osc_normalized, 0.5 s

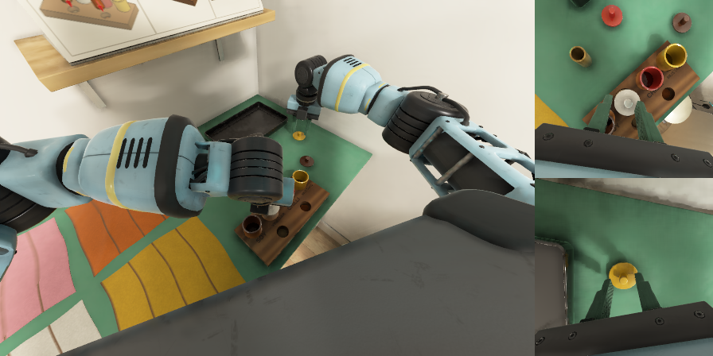R 669 -318 38, 0 0 -100, -63 -78 0, 35. L 396 -89 106, 31 -16 -94, -46 -89 0, 37. Base. Head -19 54. Camera 196 -24 481, 55 -19 -81, -32 -95 0

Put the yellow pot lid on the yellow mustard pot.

[0.000, 0.001, -0.079, 0.000, 0.000, 0.000, 0.45, 0.261, 0.542, 0.016, -0.004, -0.003, 0.075, 0.15, 0.000, 0.000, 0.000, 0.000, 0.000]
